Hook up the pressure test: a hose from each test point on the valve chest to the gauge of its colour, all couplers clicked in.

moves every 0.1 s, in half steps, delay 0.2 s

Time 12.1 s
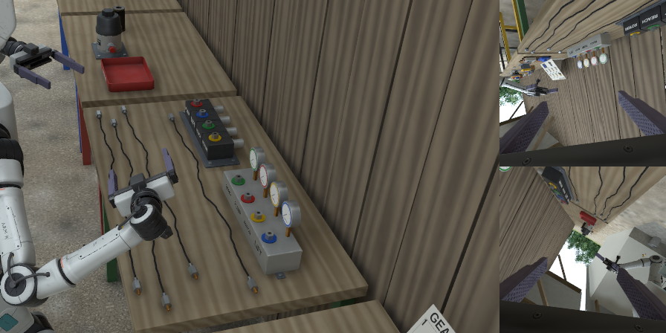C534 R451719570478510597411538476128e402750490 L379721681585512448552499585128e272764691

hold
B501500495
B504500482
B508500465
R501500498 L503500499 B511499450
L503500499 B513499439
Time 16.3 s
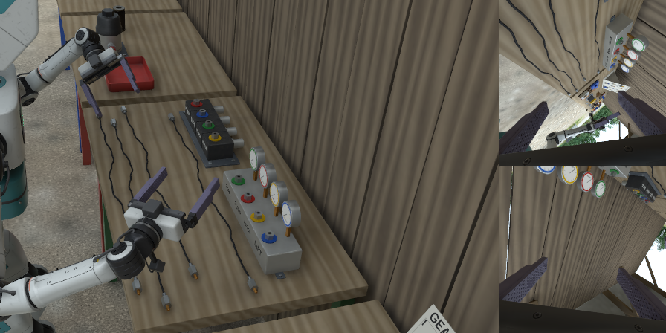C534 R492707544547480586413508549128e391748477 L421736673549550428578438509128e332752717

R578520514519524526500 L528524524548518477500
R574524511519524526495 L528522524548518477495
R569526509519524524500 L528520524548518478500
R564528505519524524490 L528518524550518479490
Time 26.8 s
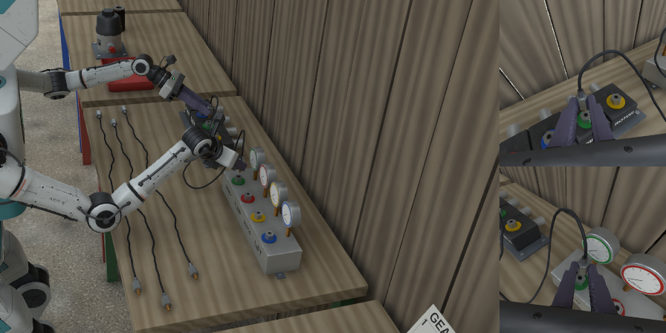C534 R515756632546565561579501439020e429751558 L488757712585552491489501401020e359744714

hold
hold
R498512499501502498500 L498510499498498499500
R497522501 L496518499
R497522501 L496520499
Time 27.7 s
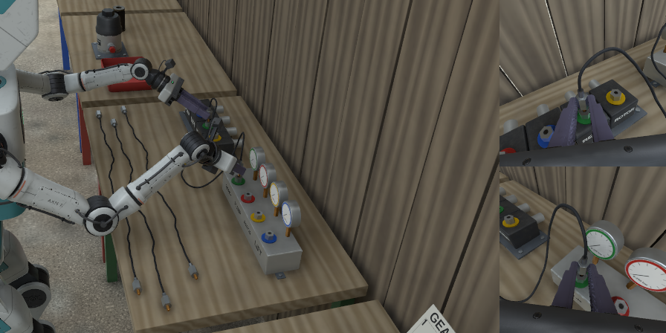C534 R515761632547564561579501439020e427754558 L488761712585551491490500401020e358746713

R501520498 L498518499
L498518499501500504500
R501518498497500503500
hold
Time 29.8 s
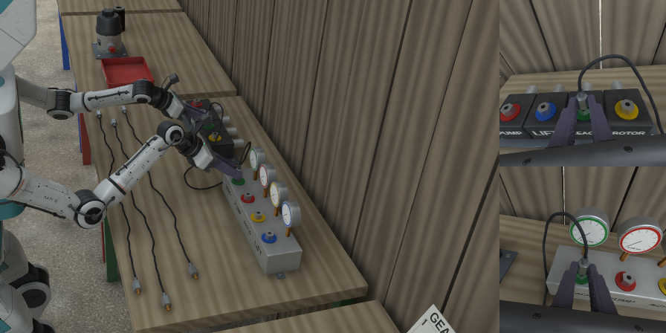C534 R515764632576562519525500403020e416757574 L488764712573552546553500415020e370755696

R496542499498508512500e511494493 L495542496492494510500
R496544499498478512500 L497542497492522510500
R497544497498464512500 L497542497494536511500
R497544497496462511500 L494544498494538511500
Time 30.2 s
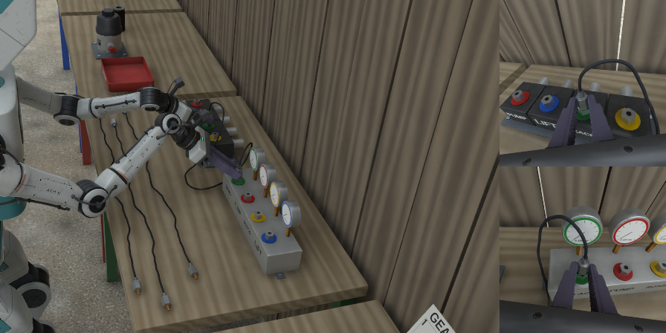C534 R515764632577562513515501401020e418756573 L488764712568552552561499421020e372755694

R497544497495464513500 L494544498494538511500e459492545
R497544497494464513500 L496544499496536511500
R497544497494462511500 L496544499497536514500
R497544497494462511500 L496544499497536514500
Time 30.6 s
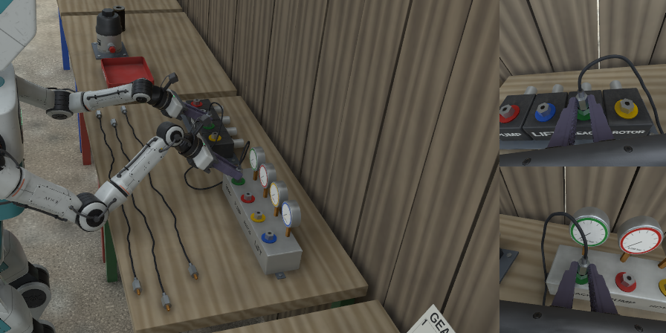C534 R515764632570563533542501409020e420759565 L488764712580551530536499407020e363754704

R497544497492462510500 L494544498498538512500
R497544497492462510500 L494544498500538513500
R497544497490462509500 L496544501500536513500
R498544495490462509500 L496544501500536513500
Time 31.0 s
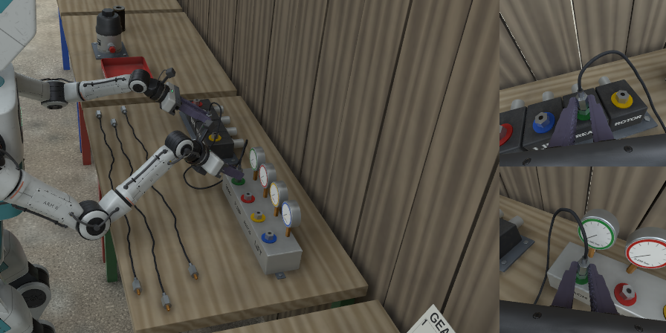C534 R515764632559562552566500425020e423758557 L488764712585552507508500400020e358749711

R499542497491462507500 L496542501502536511500
R499538497491466507500 L496538501502534511500
R499528497494478506500 L498528499501522509500
R498518499494492504500 L498516499501508504500
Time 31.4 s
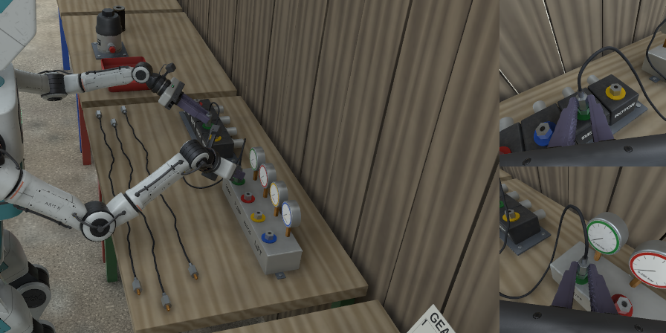C534 R515764632540563567586500448020e428753554 L488764712583552481478500402020e359745713

R500508500497498503500 L500508500
R499500502 L501500498499502502500
R499498502499500502500 L501496498
R499496502500500500500
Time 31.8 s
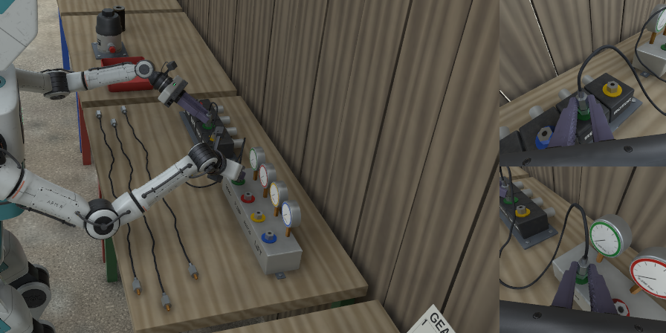C534 R515764632537563568587500451020e429752553 L488764712583552479475500403020e360744714

hold
hold
R499496502500500500526 L501496498501500498526
hold
hold
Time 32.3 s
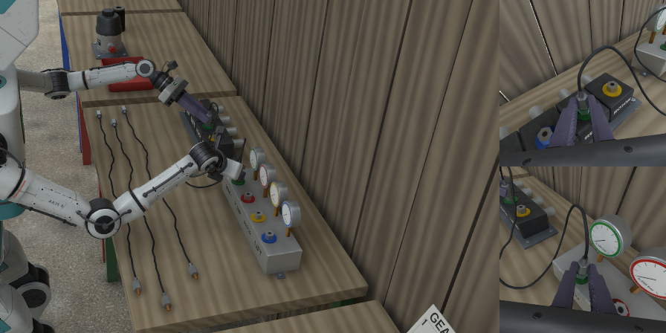C534 R515764632537564568587501451020e429751553 L488764712582553478475499403020e360744714

hold
hold
L499504502
hold
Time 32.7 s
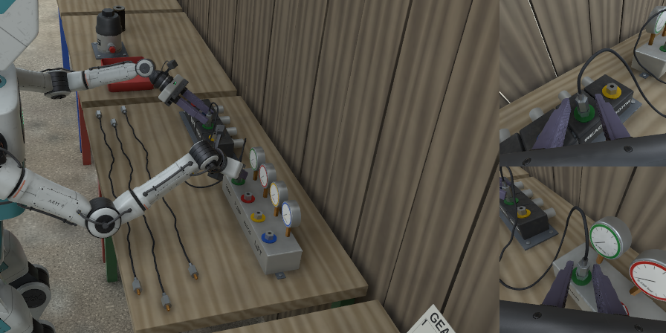C534 R515763633537563568587500451046e430751554 L488763711583552478475500403046e360744714

hold
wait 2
L500502500
R500504500
hold
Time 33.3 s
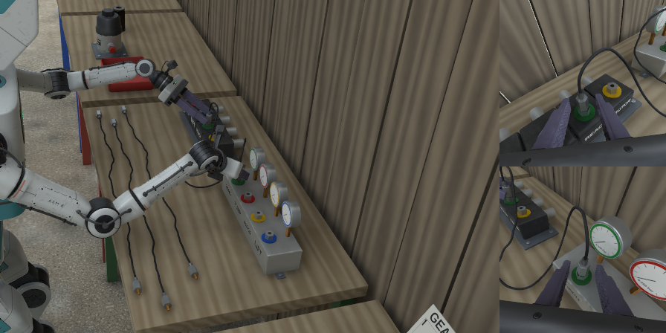C534 R515764632537564568587501451046e430751554 L488763712583552478475500403046e360744714

hold
R500500500
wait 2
R498498495 L496498501
R493496489499498497500 L487496502502500501500
R484492480494496492500 L473492503511504500500
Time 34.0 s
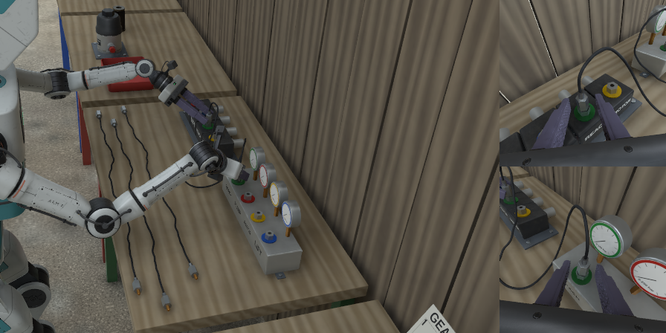C534 R515764632537564568587501451046e429751553 L488763711583552478475500403046e359744714

R478488471489496483500 L461488508522506499500
R475486462483494477500 L453488513530506498500
R473488455478494473500 L448488516535508497500
R475490451476494471500 L447490518536506500500
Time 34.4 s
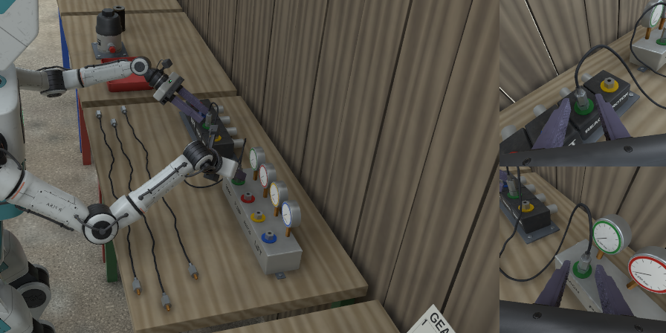C534 R511762627541564565588490454046e427756547 L481761713582554482472511405046e352743718

R477492450474496472500 L447490520537504502500
R480492449473498474500 L446492521539502505500
R480494449472500476500 L447494524538500507500
R480496449470502477500 L448496527537498509500
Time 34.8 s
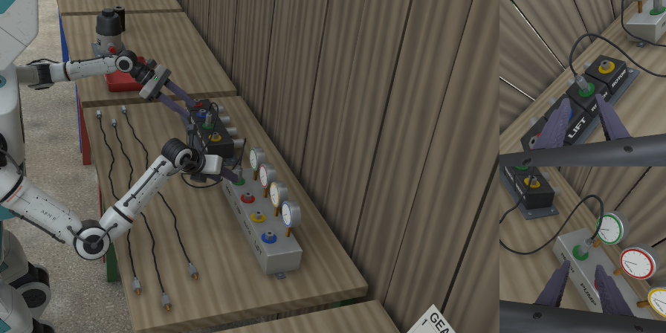C534 R506759616553565554584463461046e424760537 L470759717582557495469537413046e341739723

R482496447469504481500 L448498528536496512500
R483498445467506484500 L448498528534494518500
R483498445464508488500 L450498529531494519500
R485500446463510491500 L450500529530494523500
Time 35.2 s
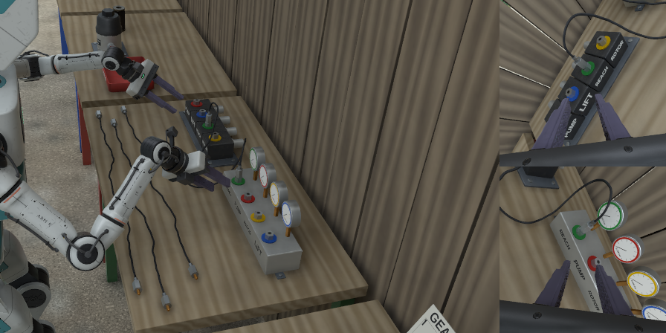C534 R501758605565566538576441471046e423760530 L458758723577563514467557425046e334734726

R485500446463510496500 L449502531527492526500
R485502446464508500500 L450502529526492530500
R487502445463508504500 L450502529523494531500
R487504445463508508500 L451504532520494533500
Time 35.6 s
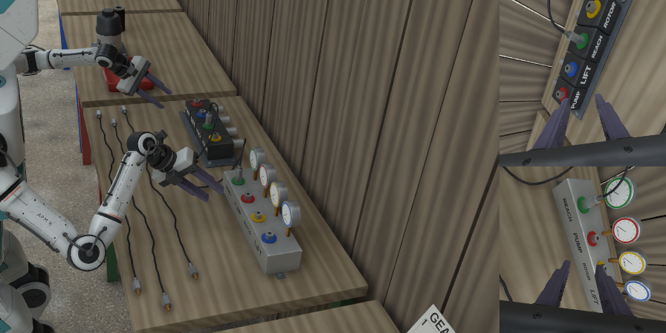C534 R498758593571569515570431484046e426756527 L447758729564570532459566437046e334731727

R485506446464508511500 L451506532520494533500
R488506449466506512500 L454508529517496531500
R490506456470504513500e529450483 L457508527515496531500
R488508456469504515500e544404454 L457508527514496532500
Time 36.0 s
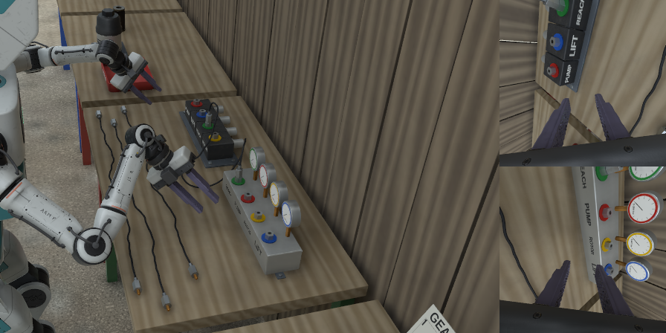C534 R494759579566574489574433501046e430751528 L435759737542578547444563446046e338728728

R489510445467504516500e542382451 L454510528513498534500
R489512441467504520500e530394464 L453512532515498535500
R487516445469502521500e519414481 L453516532515498537500
R489520447467502520500e512434489 L453520532513500536500
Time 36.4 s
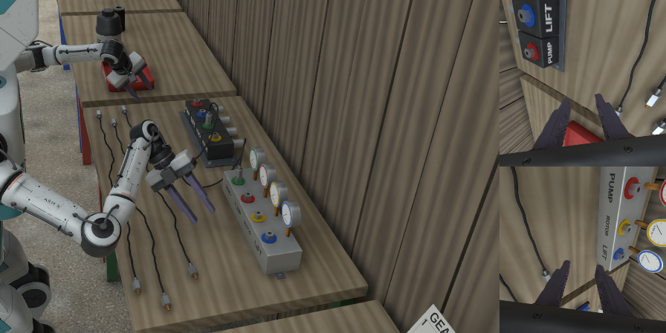C534 R492761568557576468582444514046e438729519 L424761743521580556430553452046e341727727

R489522447467500520500e510446501 L453520532513500536500
R490524450469500523500e508460507 L455524531512502538500
R490528454469498523500e507470511 L460528529510502537500
R492532463469496523500e507476517 L467530522510502537500
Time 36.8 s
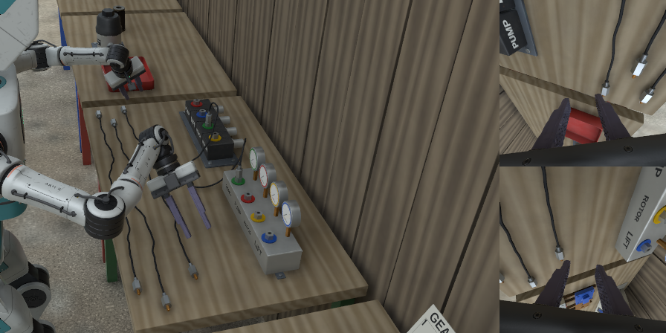C534 R490765558547574452588460523046e440717518 L415765749502578563419538456046e344727727

R495532473471496524500e510478533 L474532519511504536500
R496530482471496522500e511480542 L483532513511506536500e530498492
R498526489471494522500e511486548 L489530507508506537500e539486492
R499518496476494519500e508492545 L495518502507504530500e539480492
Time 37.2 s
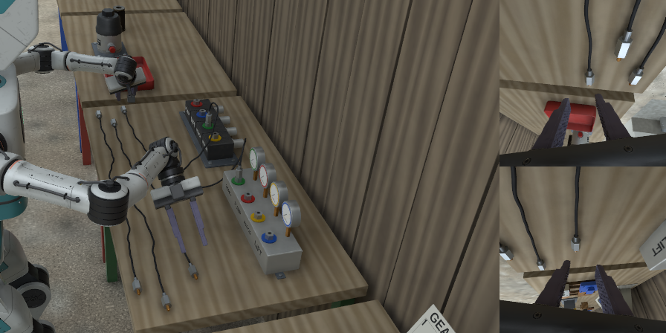C534 R489772550535568436593482532046e442712525 L409772754483570569410517460046e349727725

R500510500483496511500e505494534 L497510501506504519500e525484494
R498506499492498506500e502496520 L500506500503502510500e514492496
L500504500501500504500
hold
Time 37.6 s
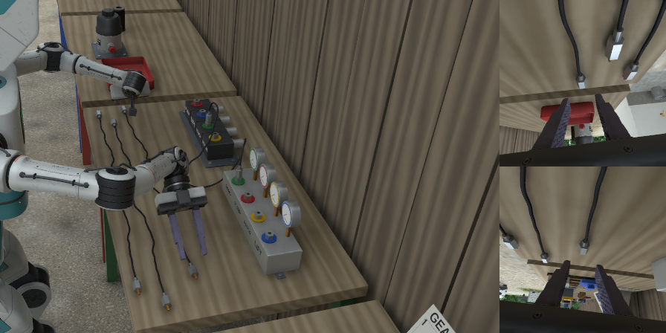C534 R488776549530560426593499537046e443711532 L408776755472562574407501464046e355724724

hold
R500500500500500500500
hold
R500504500 L499502502
R502518494e502498507 L496516505
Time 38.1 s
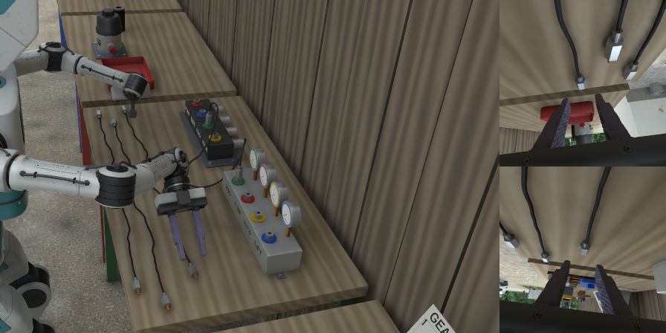C534 R488776549530560426593499537046e443711532 L408776755471561573407500464046e355724724

R503532491499500502500e501496509 L494530511
R503536491e502494513 L494538511
R503536492500502500500e502500518 L498536506
R501528496e500504511 L499528502
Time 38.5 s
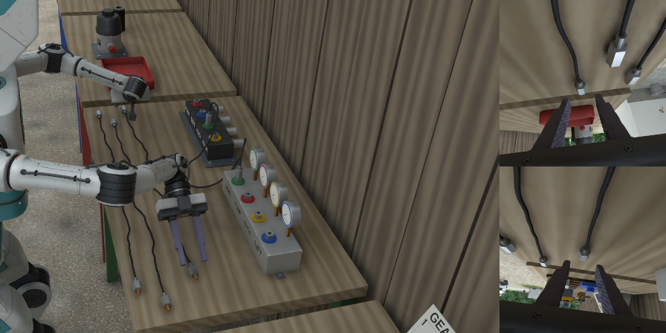C534 R489781548529560426593500537046e444710534 L407781757471561573407500463046e354726724

R500518500 L502518501499500497500
R500508500 L500508500
L500502500500500500500
hold
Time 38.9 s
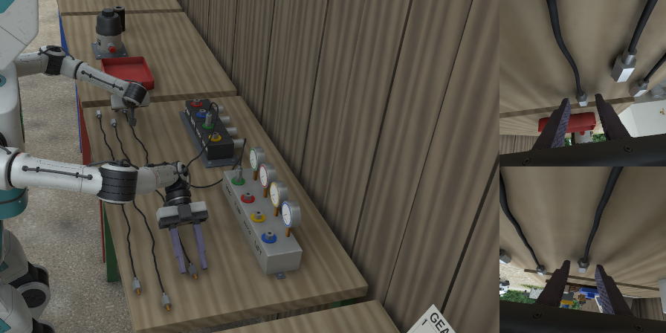C534 R489786547529560426593500536046e444711535 L407786757471562573407500463046e354727723

R500500500500500500460 L500498500500500500460
R500500500500500500460 L500500500500500500460
R500500500500500500460 L500500500500500500460
R500500500500500500466
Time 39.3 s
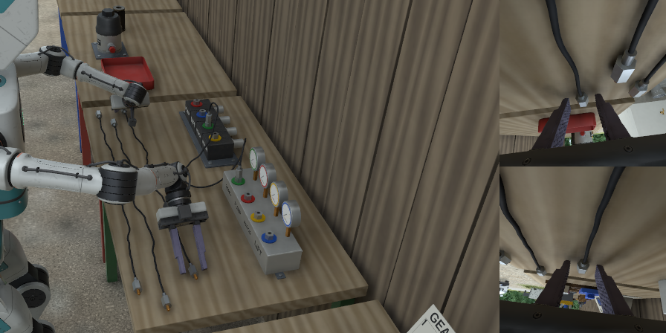C534 R489786547529560426593500536033e444711535 L407785757471562573407500463046e355727723

L500500500500500500475
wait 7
R500498500
hold
R500498500
hold
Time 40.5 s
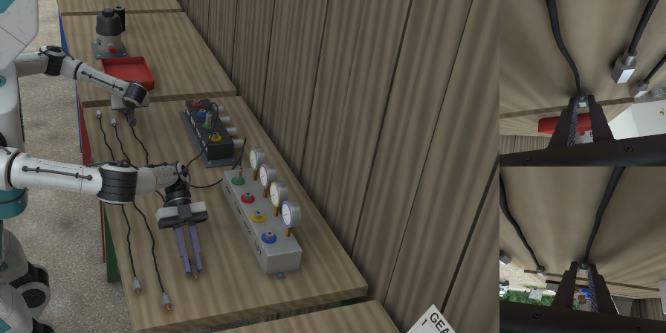C534 R489785547529560426593500536020e444711535 L407785757471562573407500463020e355727723

hold
R500494500503502499500 L500490500499500496500
R500488500506502494500 L501476498500498489500
R501476503513506486500 L507456492498494480500
R502466505522508478500 L514440484496492469500
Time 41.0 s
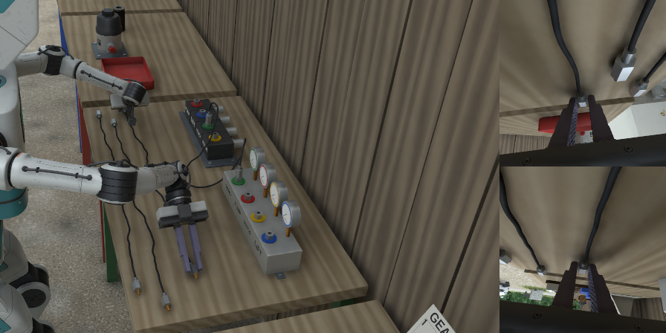C534 R489784547530561427593497536020e444710534 L407783757473563573407504463020e353726724

R504458506528510476500 L526428475495492465500
R506454508528510476500 L535424466495492465500
R510454514528508476500 L542428458494492464500
R511456517528508476500 L547432455494494462500
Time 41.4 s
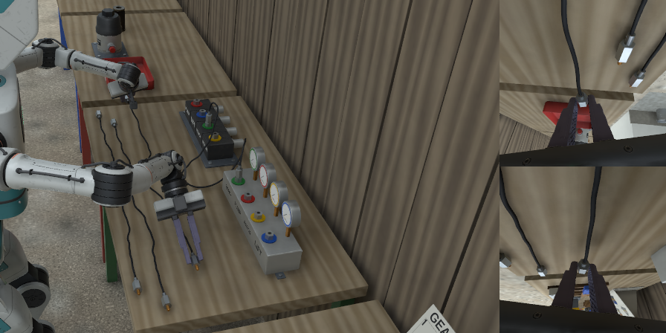C534 R490775549536569437593475527020e442704524 L412768751486570570413525457020e350722726

R514456520528506476500 L553436451494496462500
R517460523529506476500 L556440448494496464500e522472497
R518462527531506477500e489484471 L559446446492496463500e522464497
R520464528529504476500e490484475 L561448447492496463500e521468495
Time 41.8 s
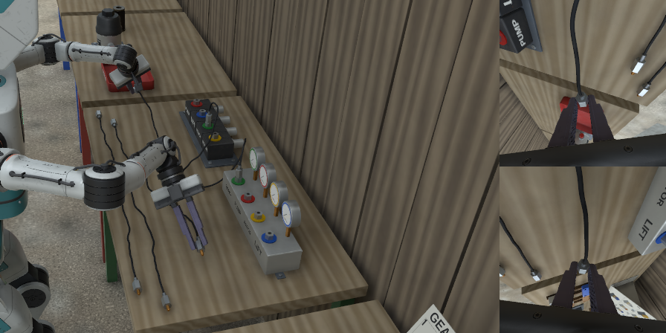C534 R493766553547573450587454514020e440701516 L424754741504575566425546452020e353717726

R523466531531502477500 L561450445490498463500e522478493
R525472532533502480500 L563454446490498463500
R526474534533502480500 L566458445489500464500
R527476537533502480500 L566460445487500464500
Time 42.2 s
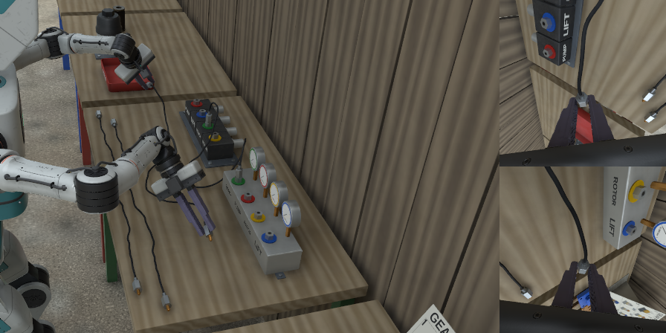C534 R498759560558574467578438499020e438699510 L437743729524576561442562447020e358713724

R528480535534502482500 L568462445485500463500
R530480536535500485500 L570464444485502465500
R530484536536498487500 L572470445482504466500
R532488536537498490500 L574474445480504466500
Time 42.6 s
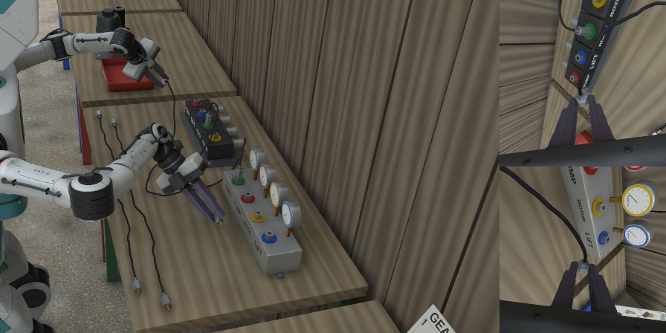C534 R504754568568572485569431481020e436701506 L452735716544572553459569440020e365713721

R534490537539498492500 L576476446477504469500
R534494537537498496500 L578482447474504472500e528508480
R534496535538500500500 L580492447470502477500e532516475
R534498535538500507500 L580502452469502481500e533524471
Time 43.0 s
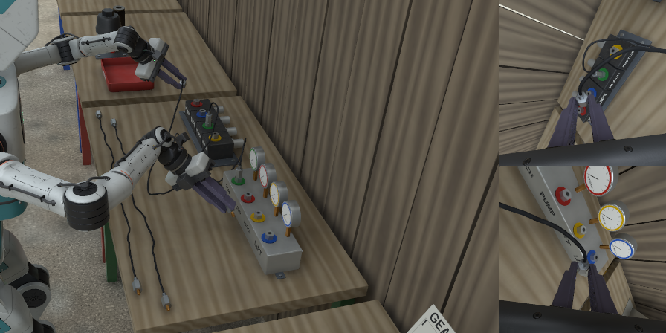C534 R512752577572569508566437460020e434704502 L471730703563568537475563427020e371715717

R537502534536502512500 L580520458465502486500
R538504532535502516500 L576536465463500491500
R538506532533504520500e510502520 L562558475463498498500
R537510528530508523500 L545574486464496500500
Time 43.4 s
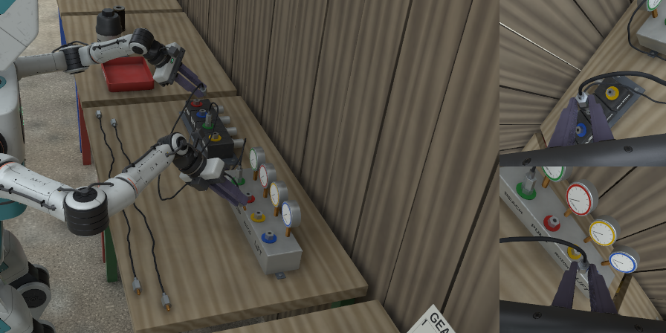C534 R520752584564572526571457444020e435707503 L488735694569570518479543412020e378720709

R532510524528510524500 L527576495463492504500
R528512518525510526500 L515570501464490506500
R524512510522512527500 L506556500465490509500
R519510507519512526500 L502544501469490510500
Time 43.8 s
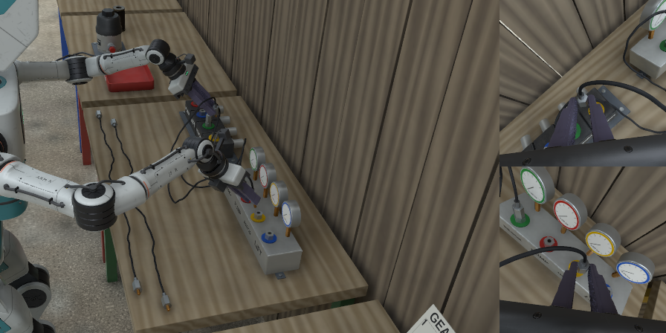C534 R527755589552577537572484432020e438708510 L493751693565576502484517403020e381727706

R511506506512510519500 L500528500476490509500
R505504504509508511500 L499516497485494506500
R502502501504504506500 L498506499495496502500
R500500500
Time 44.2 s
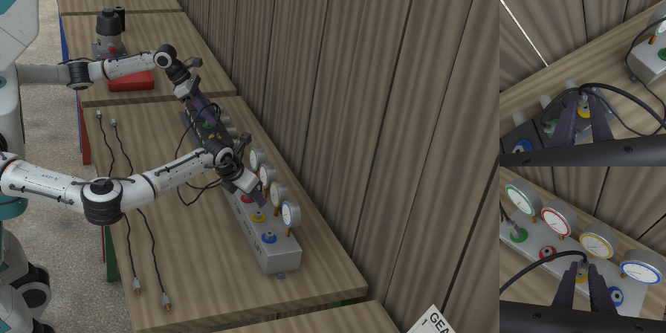C534 R529756590545580541568499427020e440709516 L494756693562579494489501401020e382729704

L500500500500500500500
hold
R501502498 L500502500
R501510498500502500500 L500510500
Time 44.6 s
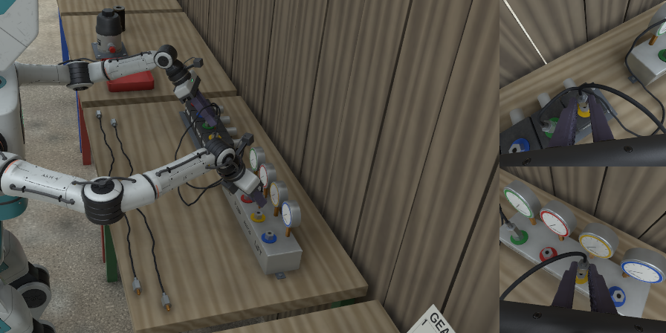C534 R529756590544580541568500427020e440709517 L494757693561579494490500401020e382729704

R499520497 L498518499498500499500
R498522499502502501500 L498520499
R500518500 L500518500
R500516500500500500500 L500516500
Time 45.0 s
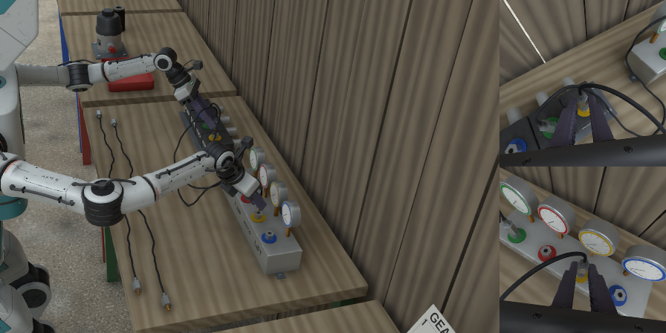C534 R529760589544580541567501426020e440711516 L493760693562578493490499401020e381731704

R498518499 L497518501499500502500
R499524497497500501500 L497524501501500504500
R499532497496502505500 L497532501502498507500
R499536497495514507500 L496538501501486509500
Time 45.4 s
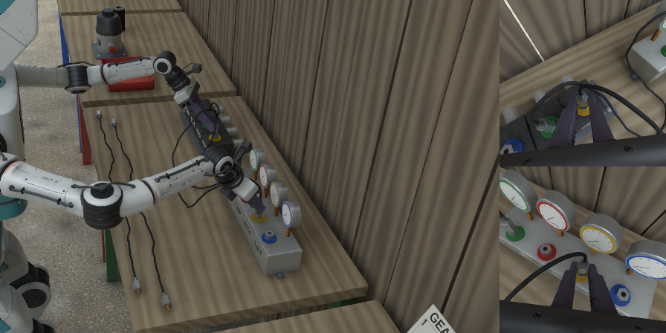C534 R529762590545579541567501426020e440712516 L493762693562578493490499401020e380732703

R497538497494528506500 L496540501499472508500
R497542497494536506500e506494515 L494544500499464510500
R497544497495538509500e507492522 L494544500498462512500
R497544497496538511500 L494546498497462514500
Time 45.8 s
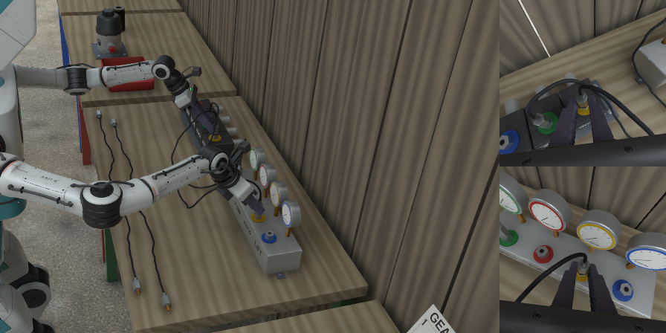C534 R529764590553579530550500413020e440711517 L493763693563578507511500401020e381734702

R497542497497536509500 L494544498495462513500
R496538499497536509500 L494538498496464511500
R496538499497538509500 L494538498496462511500
R496540499499540510500 L494538498494460511500
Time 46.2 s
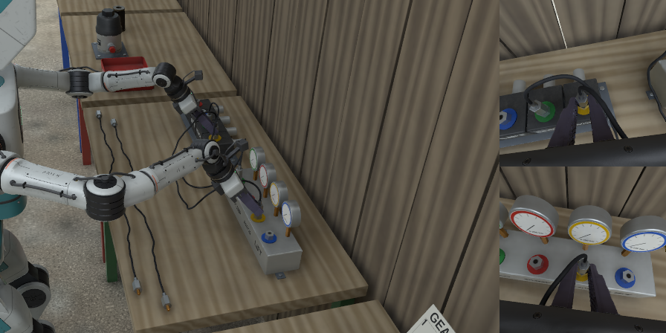C534 R529764590558580517528501404020e442709521 L493764693559578521534500406020e385734697

R496540499499538510500 L494540498494460511500
R496540499499538510500 L495540496495462509500
R496540501500534511500 L495540496495466509500
R496542499500508511500 L494540498494492511500e507498492
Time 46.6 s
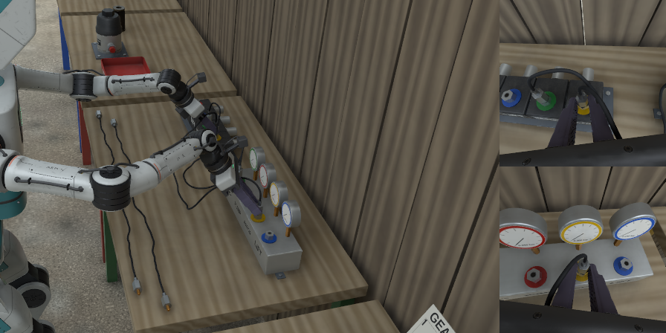C534 R529764590561579501500501400020e443709530 L494764692551578536559499419020e391732689

R496542499499480510500e497506478 L494542500494520511500e485508524
R497542497499464510500 L494542500494534511500
R497542497499462510500 L494542500494538511500
R497542497497462509500 L494542500496538511500
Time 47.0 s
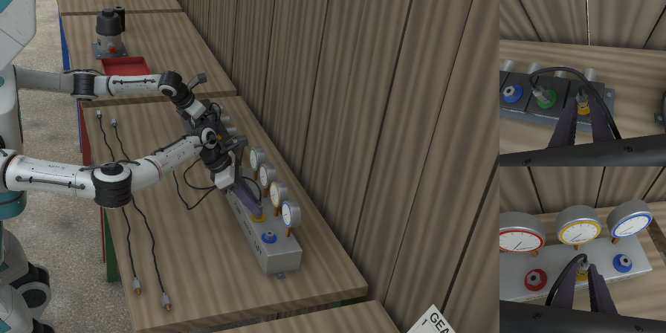C534 R529764590560579506508501400020e443708527 L493764692554578532553499415020e389732692

R497542497497462509500 L494542500496538511500
R497542497497462509500 L494542500498538512500
R498542495495462509500 L493542502498538512500
R498542495495462509500 L495542502498538512500
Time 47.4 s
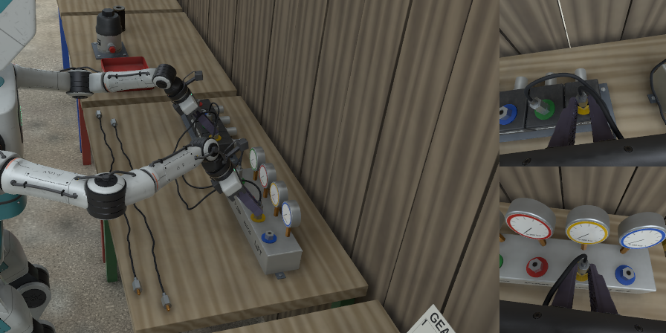C534 R529764590556580524538501408020e441710520 L493764693561578514523499403020e383734699

R498542495495462509500 L495542502498538512500
R498542495493462508500 L495542502500538511500
R498542495494462506500 L495542502500538511500
R498540495494460506500 L495540502500538511500
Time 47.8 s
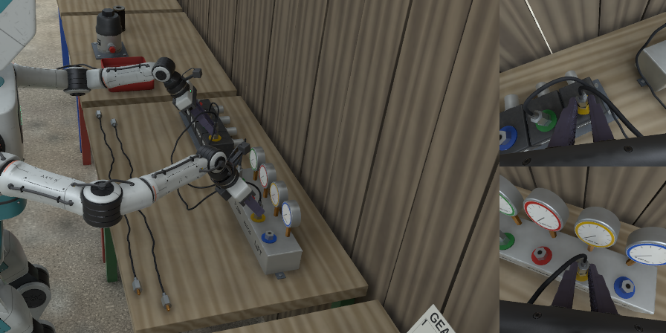C534 R529764590548580537560501420020e440712517 L493764693562578499498500400020e381733703

R499536496494464506500 L495536502501534509500
R499526496494478504500 L497526503502522507500
R501516498497492503500e499494502 L497516501500508506500
R501506498497498501500e499492497 L499506502499502504500
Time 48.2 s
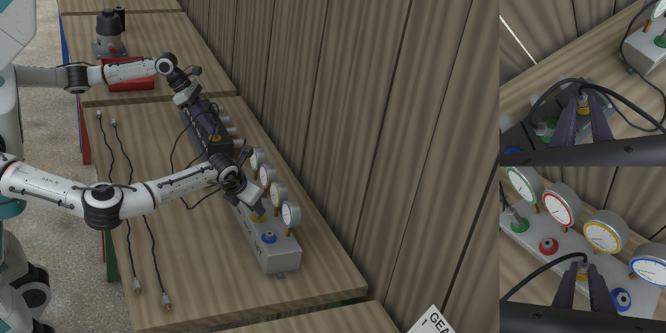C534 R529764590539580547577500436020e440714518 L493764693561578485476500403020e381732703

R503500499500498500500 L500500500499500502500
R502496501 L500496500500500500500
hold
R502494501 L500494500
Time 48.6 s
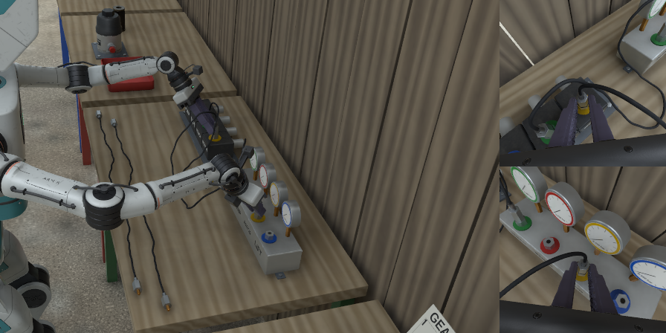C534 R529764589538580547577501437020e440713517 L493764693560578484475499403020e381732704

hold
hold
R502494501501500498526 L500494500501500498526
hold
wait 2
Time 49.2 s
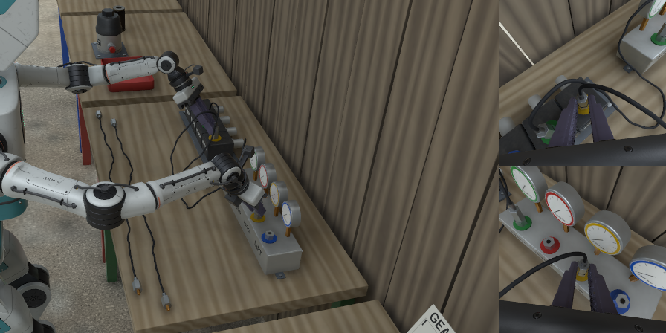C534 R529764590537580547578501437020e440713517 L493764693560579484475500403020e381731703

hold
R500504500
hold
hold
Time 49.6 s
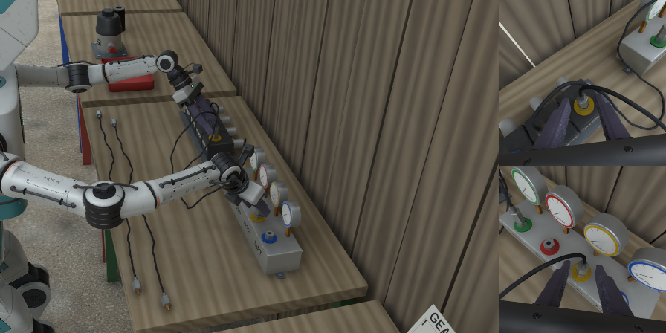C534 R530763590538579547578500437046e441713517 L494763693560578484475500403046e381731704

hold
hold
L500502500
L500504500
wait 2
